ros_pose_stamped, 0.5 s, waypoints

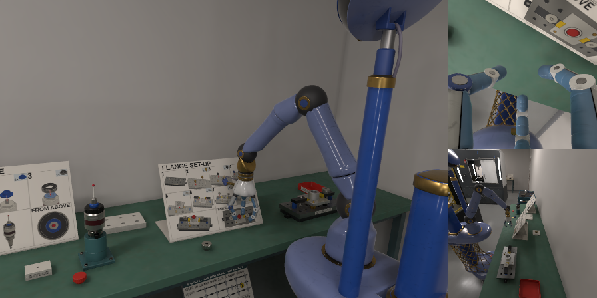R 451 127 95, 1 0 -100, -11 -99 0, 50, tips 0 -33 146, 29 17 147, -29 17 146. Base. Camera -517 850 641, 82 -53 -23, -53 -85 5
pose: {position: {x: 0.4508, y: 0.1269, z: 0.0949}, orientation: {x: 0.998, y: -0.056, z: 0.004, w: 0.002}}
gripper: {position: 0.0500}
thumb: {thumb_x: 0.0000, thumb_y: -0.0326, thumb_z: 0.1462}
index: {index_x: 0.0287, index_y: 0.0166, index_z: 0.1469}
middle: {middle_x: -0.0287, middle_y: 0.0169, middle_z: 0.1463}
base: {forward: 0.0000, left: 0.0000, turn_left: 0.000}

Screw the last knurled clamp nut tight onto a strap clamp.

pose: {position: {x: 0.4333, y: 0.2882, z: 0.0692}, orientation: {x: 0.992, y: 0.130, z: 0.002, w: -0.003}}
gripper: {position: 0.0498}
index: {index_x: 0.0286, index_y: 0.0166, index_z: 0.1470}
middle: {middle_x: -0.0288, middle_y: 0.0169, middle_z: 0.1462}
base: {forward: 0.0000, left: -0.0001, turn_left: 0.000}
